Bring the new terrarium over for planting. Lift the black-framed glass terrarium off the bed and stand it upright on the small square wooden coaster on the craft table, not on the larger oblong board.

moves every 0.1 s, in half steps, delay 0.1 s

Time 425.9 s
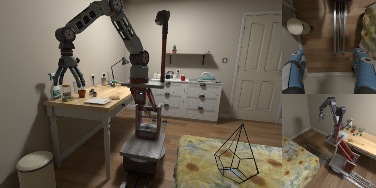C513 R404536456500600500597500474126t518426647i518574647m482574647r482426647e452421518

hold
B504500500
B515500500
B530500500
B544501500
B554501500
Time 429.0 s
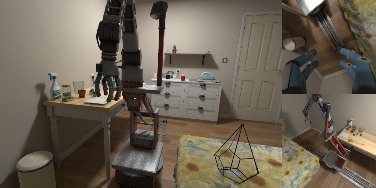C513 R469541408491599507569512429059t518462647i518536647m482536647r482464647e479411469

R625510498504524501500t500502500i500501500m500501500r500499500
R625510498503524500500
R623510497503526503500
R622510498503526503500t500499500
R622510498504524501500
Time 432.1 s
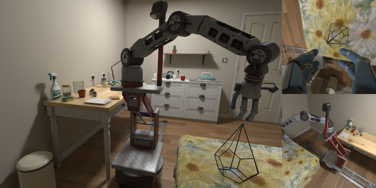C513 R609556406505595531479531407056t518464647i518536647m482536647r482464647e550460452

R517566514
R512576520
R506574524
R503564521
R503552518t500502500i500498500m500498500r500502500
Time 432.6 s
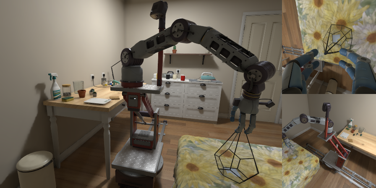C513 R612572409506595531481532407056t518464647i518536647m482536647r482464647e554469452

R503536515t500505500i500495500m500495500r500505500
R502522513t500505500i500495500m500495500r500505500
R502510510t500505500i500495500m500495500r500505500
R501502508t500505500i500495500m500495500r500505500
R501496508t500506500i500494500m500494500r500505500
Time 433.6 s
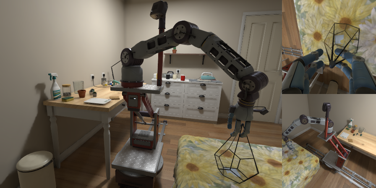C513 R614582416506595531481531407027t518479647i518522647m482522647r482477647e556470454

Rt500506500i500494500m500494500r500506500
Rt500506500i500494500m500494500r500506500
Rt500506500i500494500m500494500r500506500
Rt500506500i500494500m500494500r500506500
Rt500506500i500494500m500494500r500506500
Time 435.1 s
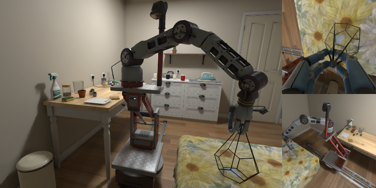C513 R614581417506595531481532407000t519493646i518509647m482505645r482495645e556470454

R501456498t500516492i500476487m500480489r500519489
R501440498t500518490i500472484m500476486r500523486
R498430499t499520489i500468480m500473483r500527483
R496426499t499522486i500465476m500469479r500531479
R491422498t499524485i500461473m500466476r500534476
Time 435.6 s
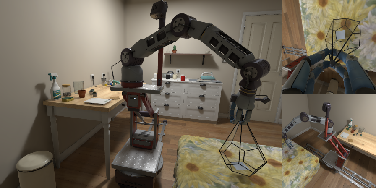C513 R614568417506595531481531407000t519495646i518509647m482505645r482495645e554462456

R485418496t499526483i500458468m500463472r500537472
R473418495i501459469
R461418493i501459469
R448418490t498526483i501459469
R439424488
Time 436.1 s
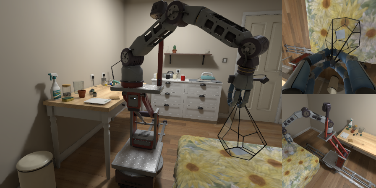C513 R607546416506595531481531407000t520496645i518509647m482504645r482495645e548447459

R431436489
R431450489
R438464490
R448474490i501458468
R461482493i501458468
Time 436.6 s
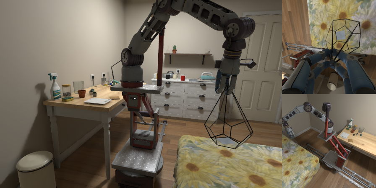C513 R589533414506595531481531407000t519496645i518509647m482504645r482495645e535433462

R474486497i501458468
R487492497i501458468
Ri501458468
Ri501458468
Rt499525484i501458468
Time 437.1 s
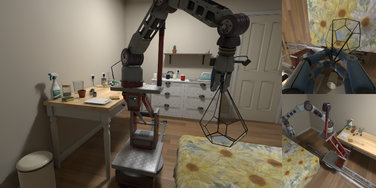C513 R584531413506595531481532407000t519496645i518509647m482504645r482495645e532430462

R498496499500500497500i502458468
R487494494500502497500i502458468
R470492486500506500500i502458468
R451488477500510500500t498525484i502458468
R432482469500512500500i502458468
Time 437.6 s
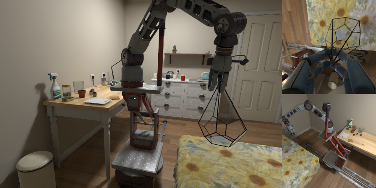C513 R580531411507595531478532408000t519496645i518509647m482504645r482495645e530429462

R407478464500516500500i502458468
R387478460500518500500i502458468
R372476463499522502500i502458467
R364476466499522502500i502458467
R359476475500524500500i502458467
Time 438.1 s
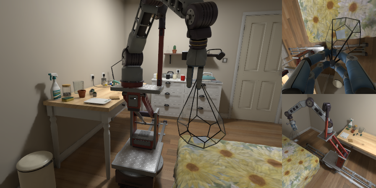C513 R551526402511595530462532413000t519496645i518509647m482504645r482495645e515423460

R356476481500524500500i502458467
R357478490499524502500i502458467
R356480497500524503500i502458467
R357482505502526501500i502458467
R358482511500526500500i502458467
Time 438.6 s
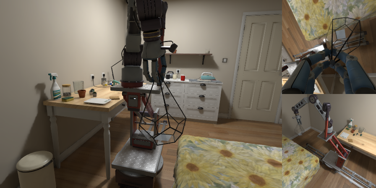C513 R516521399517595527445532423000t519496645i518509647m482504645r482495645e494416463

R359484522500526500500i502458467
R359484528502526501500i502458467
R360488536500526503500i502458467
R363490544499528502500i502458467
R366490554500528500500i502458467
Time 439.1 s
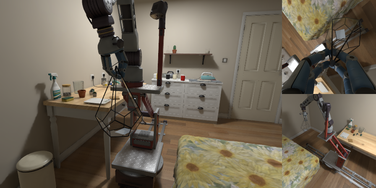C513 R474517407523595523426532441000t519496645i518509647m482504645r482495645e476410471

R369492559502528501500i503458467
R372494568502528501500i503458467
R376496573502530501500t499525485i503458467
R379498581502530501500i503458467
R385498586500530503500i503458467
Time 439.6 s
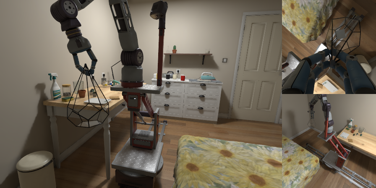C513 R440516425529594516412533465000t519496645i518509647m482504645r482495645e462406482

R390496593500532503500i503458466
R395496600502532501500i503458466
R400498607500532500500i503458466
R407498610502532501500i503458466
R413496615502534501500i503458466
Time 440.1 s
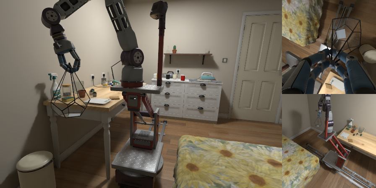C513 R414517449532594508406533490000t519496646i518509647m482504645r482495645e451404496

R418496619502534501500i503458466
R424498624502534501500i503458466
R431498628502534501500t498524485i503458466
R439498632502534501500i503458466
R446496635502534501500i503458466
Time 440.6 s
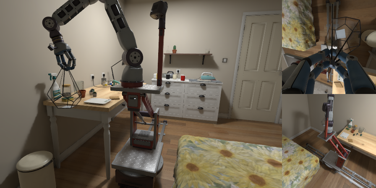C513 R392516486534594498409533524000t519496646i518509647m482504645r482495645e444403511

R452498638502534501500i503458466
R458498640502534501500i503458466
R468498640503534500500i503458466
R477496643503534500500i503458466
R484496643502532501500i503458466
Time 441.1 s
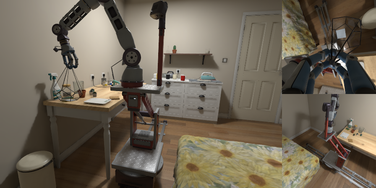C513 R382517524532594488421533552000t519496646i518509647m482504645r482495645e440404527

R490498646502532501500i503457466
R500498646501532498500i503457466
R508498645501532498500i503457465
R518498643503532500500i504457465
R526498643503532500500i504457465
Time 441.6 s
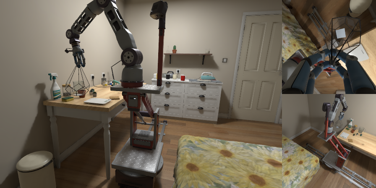C513 R382516559528594480439534572000t519496646i518508647m482504645r482495645e438406544

R535498642503530500500i504457465
R542498640502530501500i504457465
R551500635501530498500i504457465
R558502633501530498500i504457465
R565510628503528500500i504457465
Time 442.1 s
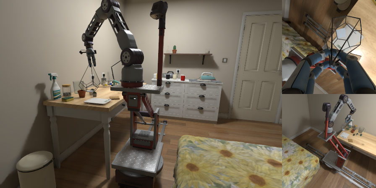C513 R395517600521594472466534588000t519496646i518508647m482504645r482495645e442409562

R574518623503528500500i504457465
R581526615501528498500i504457465
R584530608501526498500i504457465
R582534592501522498500i504457465
R575534579502520501500i504457465
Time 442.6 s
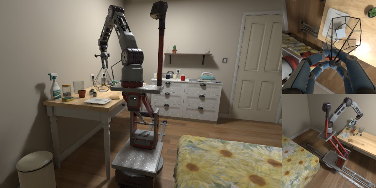C513 R416523631515594468490534594000t519496646i518508647m482504645r482495645e449415581

R562530560502516501500i504457465
R549522544501512498500i504457465
R531516529501508498500i504457465
R521510518501504498500i504457465
R514504512501502498500i504457465
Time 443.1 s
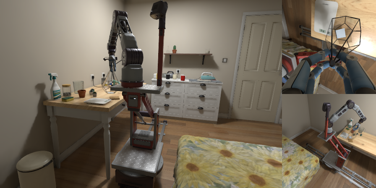C513 R430531643511594466502534594000t519496646i518508647m482504645r482495645e455421592

R509502508502502501500i504457465
Ri504457465
Ri504457465
Rt498524486i504457465
Ri504457465
